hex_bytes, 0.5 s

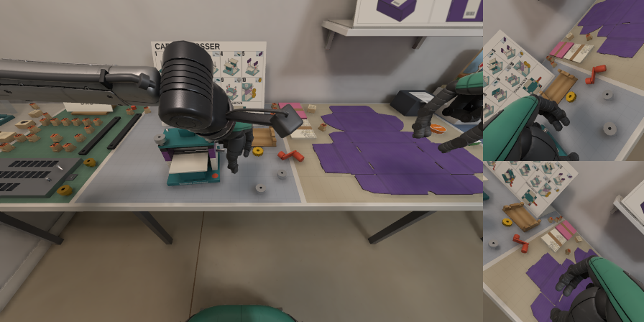R 338 174 223, 0 100 0, -20 0 98, 24, tips 15 27 125, 23 66 126, 6 67 126, -10 41 66, -21 39 59. L -6 263 257, -1 100 0, -34 0 -94, 40, tips 15 -19 124, 23 -74 125, 6 -75 125, -10 -40 66, -22 -39 60. Base. Head 0 32. Camera 387, 0 72 69, 100 0 0

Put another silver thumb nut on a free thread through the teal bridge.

800800800800800800BEC800800800800800800800800800800800800800800800A1479B9F17F581836994B800800800800800800800800800800800800800800800800800800800800
